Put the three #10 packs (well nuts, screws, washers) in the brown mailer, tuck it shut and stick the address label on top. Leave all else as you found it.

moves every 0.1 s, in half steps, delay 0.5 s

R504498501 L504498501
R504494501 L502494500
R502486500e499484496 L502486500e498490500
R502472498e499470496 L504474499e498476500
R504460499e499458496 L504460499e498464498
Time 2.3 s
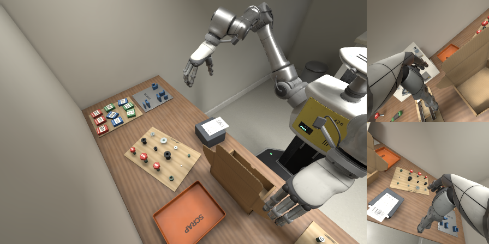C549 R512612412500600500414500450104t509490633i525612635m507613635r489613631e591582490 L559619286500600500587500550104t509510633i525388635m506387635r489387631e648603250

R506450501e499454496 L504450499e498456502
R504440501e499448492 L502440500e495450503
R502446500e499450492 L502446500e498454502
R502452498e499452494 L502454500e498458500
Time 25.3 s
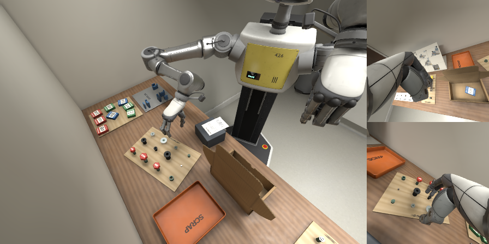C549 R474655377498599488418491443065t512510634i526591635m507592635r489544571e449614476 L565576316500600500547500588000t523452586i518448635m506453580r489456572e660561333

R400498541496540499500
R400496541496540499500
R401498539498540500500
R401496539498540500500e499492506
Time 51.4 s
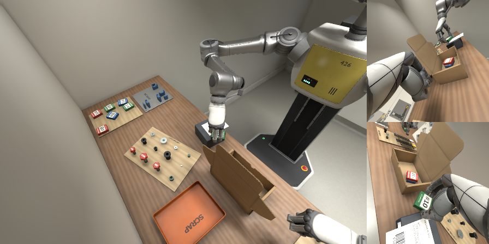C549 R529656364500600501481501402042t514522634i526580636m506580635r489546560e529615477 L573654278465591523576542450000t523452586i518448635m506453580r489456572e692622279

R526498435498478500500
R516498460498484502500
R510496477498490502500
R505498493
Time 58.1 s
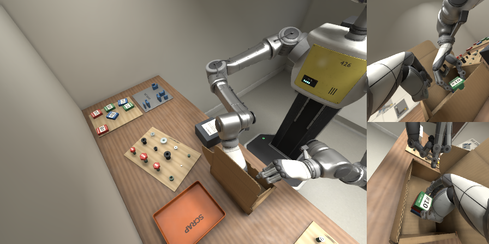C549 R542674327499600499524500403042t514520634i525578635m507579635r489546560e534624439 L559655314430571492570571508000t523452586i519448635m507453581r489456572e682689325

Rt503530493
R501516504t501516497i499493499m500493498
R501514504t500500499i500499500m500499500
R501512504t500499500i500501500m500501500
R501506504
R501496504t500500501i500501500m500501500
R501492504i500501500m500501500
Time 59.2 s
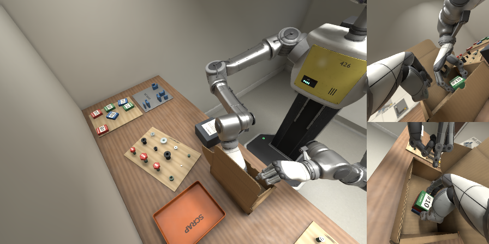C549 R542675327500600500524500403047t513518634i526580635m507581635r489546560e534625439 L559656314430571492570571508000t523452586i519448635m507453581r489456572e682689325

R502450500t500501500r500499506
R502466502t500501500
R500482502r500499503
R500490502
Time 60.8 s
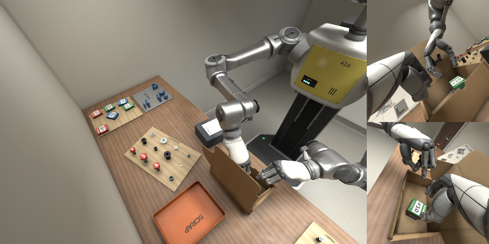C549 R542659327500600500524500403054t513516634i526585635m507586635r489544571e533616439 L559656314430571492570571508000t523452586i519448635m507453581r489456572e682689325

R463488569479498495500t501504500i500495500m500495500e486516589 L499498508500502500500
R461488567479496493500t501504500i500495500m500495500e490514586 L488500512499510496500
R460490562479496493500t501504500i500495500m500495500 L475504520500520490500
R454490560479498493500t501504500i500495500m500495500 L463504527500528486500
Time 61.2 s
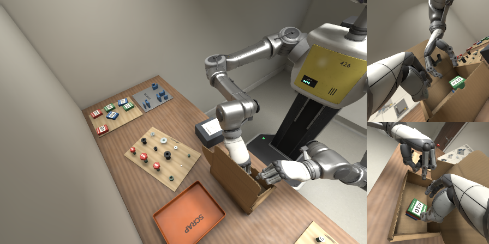C549 R541658330501600497525497403050t513517634i526584635m507584635r489544571e531618446 L559656314430571492570571508000t523452586i519448635m507453581r489456572e682689325

R451494555481498493500t501504500i500495500m500495500 L458506532501532484500
R445494550481498493500t501504500i500495500m500495500 L458506534499534484500
R440496543483500495500t501504500i500495500m500495500 L460512532499532484500
R438498531485500496500t501504500i500495500m500495500 L472536524500522488500
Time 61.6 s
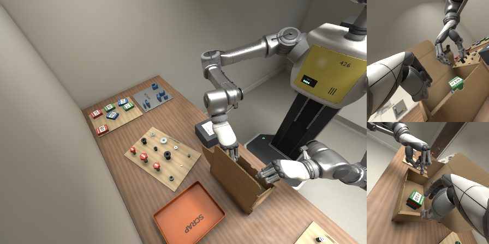C549 R534656341504598483526483405040t514522634i526578635m507578635r489544571e529620460 L558656315430571494571570506000t523452586i519448635m507453581r489456572e682688324

R434500518486500496500t501504500i500495500m500495500 L486556514501514494500
R436502494490500496500t501504500i500495500m500495500 L497558506
R441502474t501504500i500495500m500495500 L502544500
R452502456t501504500i500495500m500495500 L504538501
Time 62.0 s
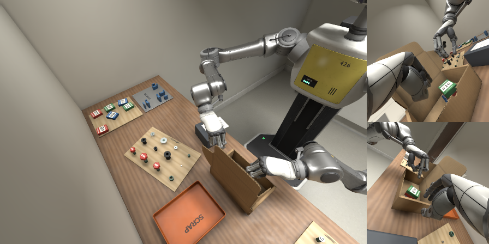C549 R522654353509594467526466410027t515528634i526571635m507571635r489544571e530625477 L549658323440579509578561487000t523452586i519448635m507453581r489456572e674674308

R466500446t501504500i500495500m500495500 L502532500
R492498438t501504500i500494500m500495500e501490427 L502524500500500498500
R516498438t501504500i500494500m500495500e502490439
R532500454t501504501m500496500
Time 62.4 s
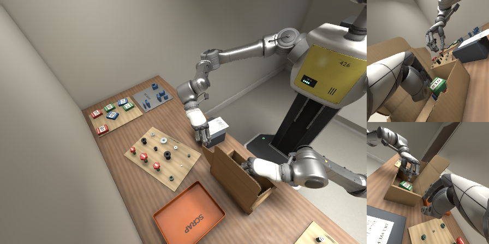C549 R510655356511591460525458413018t515532634i526565636m507566635r489544571e531628477 L545667326444582513579558480000t523452586i519448635m507453581r489456572e675673307

R540500480t501504500
R543498511t501505500
R544498529498504500500t501506500m500499500 Li501505498
R548502530494514499500t501506498i499497499m500497498r500500499 Li501506498
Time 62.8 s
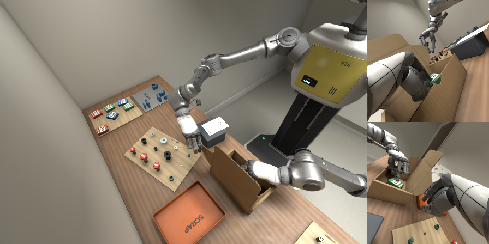C549 R503655346512591459525458413006t516537634i526559636m507559636r489544571e531628463 L546671325443581514579559480000t523452586i518444636m507453581r489456572e676675309

R552504518488524496500t502515494i498492497m499492496r500500497 Li501508497
R556504507485528496500t501514494m499493496
R558504493482530497500t501508497i499496498m500497498r500500497 Li502509497
R560502479482532499500t500502499i500498499m501501500r500500497
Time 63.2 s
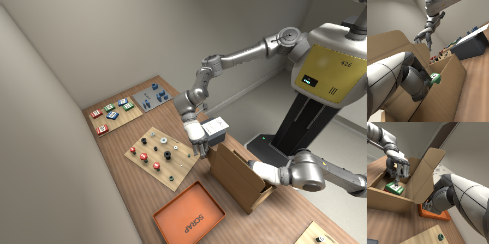C549 R510655341511591460525458413000t517542634i526555636m507555636r489544571e531628462 L546671325443581514578559480000t523452586i518444636m507453581r489456572e676675309

R556502466480532499500t500501499i500499499r500500497 Li502510497
R541502458480534501500r500501497
R528502452479536503500 Li501511496
R516502450481536503500e583618422
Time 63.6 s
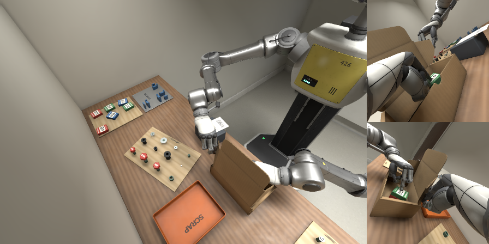C549 R520655345506588453512452413000t518546634i526554636m506552634r489544569e531631475 L546671326443581514578559480000t523452586i518444636m507453581r489456572e676675308

R508504451483536503500r500500501e586600418 Li502511496
R499504457485534506500r500500501
R492504462487528506500 Li502512496
R484504471491518505500 Li502513495
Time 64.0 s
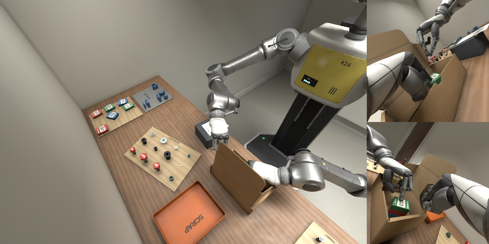C549 R529655339494581442493442419000t518544633i526555635m507553634r489544565e540653472 L546671325443581514578559480000t523452586i519445636m507453581r489456572e676675309

R481504479i499498500
R491502493t501503500 Li502511496
R509500507
R538502526
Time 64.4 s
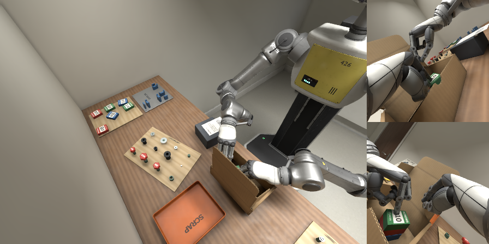C549 R530655329476573436474431432000t518544633i526555635m507552634r489545565e560676454 L546671325443581514578559480000t523452586i518445635m507453581r489456572e676675309

R560502540 Li502511496
R564502545
R555502537t500503499
R539502524 Li502512495
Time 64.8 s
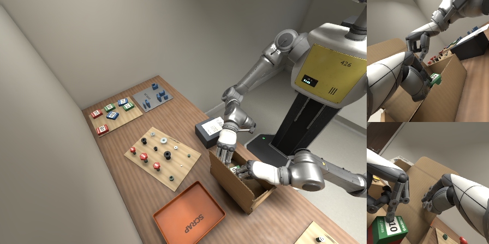C549 R528655325472571435472429435000t517544634i526555636m507553634r489545565e562678451 L546671326443581514578559480000t523452586i518447635m507453581r489456572e676675309

R524500514t500503499
R511500508t500503499 Li502513495
Rt500503499
Rt500503499 Li502515494
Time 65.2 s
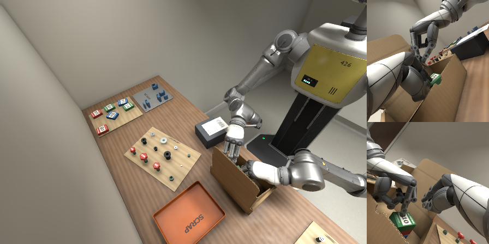C549 R538655332471570435472429436000t518544634i526555636m507553634r489545565e567683456 L546671325443581514578559480000t523452586i519447635m507453581r489456572e676675308

Rt500503499
Rt500503499 Li500515494
Rt500503499
R507492493507502497500t500501499i500499499m500501500 L501504504i500515494
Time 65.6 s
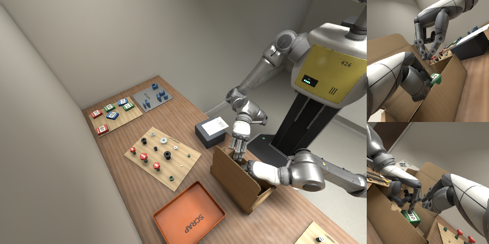C549 R544656336471570435472429436000t518545634i526555636m507554634r489545565e570686458 L546671325443581514578559480000t523452586i519446635m507453581r489456572e676675308

R518480478517506493500t499494500i501508500m500509501r500499503 L502472500e487492494
R529466468526510488500t498486500i501516501m500516501r500499505 L516446490503494496500
R534450465529516484500t497484501i501517500m500518501r500499505 L538432478508486499500i501507497
R533434469529522484500i499511499e476430383 L562442467514478498500i499495502
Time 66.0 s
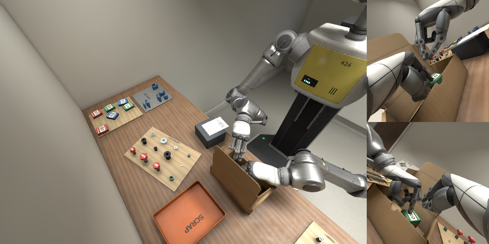C549 R543656336471571435472429435000t518545634i526555636m507554634r489545565e570685458 L546671325443581514578559481000t523452586i521447635m507453581r489456572e676675308

R526422474525526486500i499505499e465410387 L575460459518472499500i498493503
R517412480520532489500r500500501e462396397 L581478452521470497500
R508408485516536490500e456380408 L579492450525472494500
R497402481514536490500e452362419 L571502450528478492500
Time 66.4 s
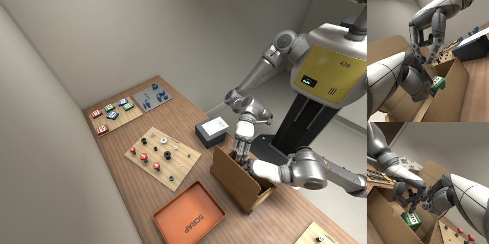C549 R546653332473578444466437430007t517539634i527562636m507562635r489544568e567681449 L546666325444582514580557482000t522453587i520456632m507453581r489456572e675674308

R478398474511534492500e465364426 L560514457528484492500
R459402465509528493500e473366441 L541524470521490495500
R442416454505520495500e481382456 L521530485511496498500
R433440453503514496500 L505532497
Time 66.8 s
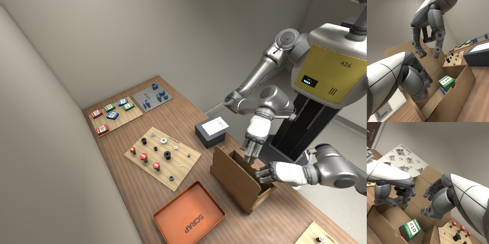C549 R551639327474589462447454429030t515528635i526573635m507574635r489543571e560665427 L560658316443581514582557504000t523452587i519450634m507453581r489456572e684677309

R432464457 L499534504
R447484465 L499524504500500500500
R467492479 L501512504i500498501
R482498489 L500512502
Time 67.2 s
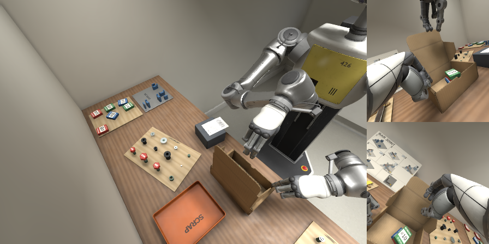C549 R546617320472593478428464441030t515527635i526573635m507574635r489543571e552632410 L573661307444580522583551525000t523452587i519450634m507453581r489456572e697680311

hold
hold
hold
R498500502 Li499501500
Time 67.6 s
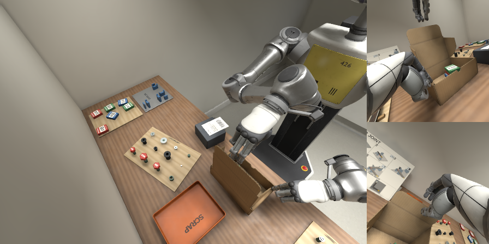C549 R535611313473594481424467444030t515527635i526573635m507574635r489543572e552624407 L573665307444580522582551525000t523452587i519449634m507453581r489456572e698681312

hold
R498500502
R496500501
hold
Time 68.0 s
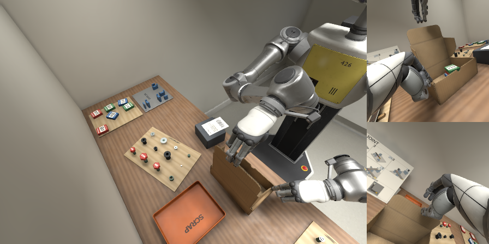C549 R533610311472594480425466444030t515527635i526573635m507574635r489543572e552623406 L574665307444580522582551525000t523452586i519447635m507453581r489456572e699681312

hold
hold
R499510504500502500500t501505500i500498500m500496500 L498512502500502498500
R499520504t501507500i500496500m500495500 L496512499
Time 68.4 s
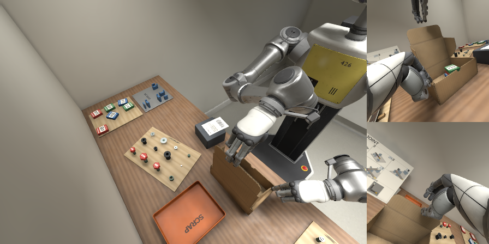C549 R532610311472594479425466444030t515527635i526573635m507574635r489543572e552623407 L573665307444580522582551525000t523452586i519449634m507453581r489456572e698681312

R499528504500502500500m500495500 Li499499500
R499528504t501505500i500496500m500495500
R500526502t501505500i500496500m500495500
R500522500t501505500i500496500m500495500 Li499497501
R500518502t501505500i500496500m500495500
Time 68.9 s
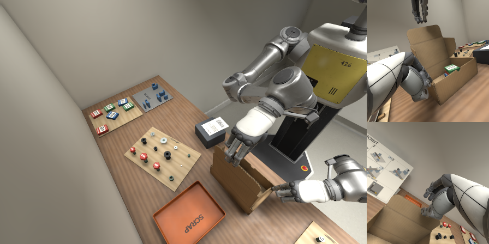C549 R532611311472594480425465444029t515528635i526573635m507573635r489543572e552624407 L573665307444580523582551524000t523452586i519448634m507453581r489456572e698681312

R500512502t501505500i500496500m500495500
R498506502t501505500i500496500m500494500
R498506502t501505500i500495500m500494500
Rt500500499i500495500m500499499
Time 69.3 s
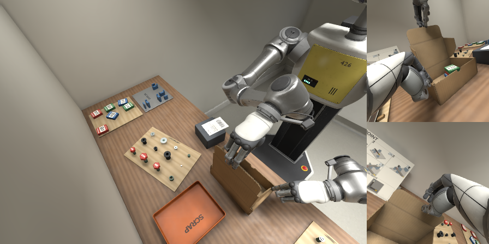C549 R532617311472594480424465445015t516536635i526568635m507566635r489543572e552628408 L573665306444579523582551524000t523452586i519450634m507453581r489456572e698681312

R500506502500500502500i500495500
R507508507493500509500t501508498i499498499m499494498
R514508514485500518500t503522492i498493496m499488495r500500497 Li499497501
R521508520479500527500t504534485i497487494m498483492e491540531
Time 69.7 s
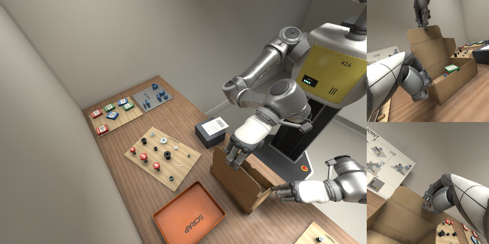C549 R532619311472594480424465445004t517542635i526563635m507560636r489543572e552630408 L573665306444579523582551524000t523452586i519449634m507453581r489456572e699681312

R523510520477500531500t504534483i496483493m498480489r500500497e490542537
R527512522477500533500t504533484r500500497e492544537
R527516522477500531500t504532483i496483492r500500497e496544536
R525522522477500529500t503531484m499479488r500500497e499544534
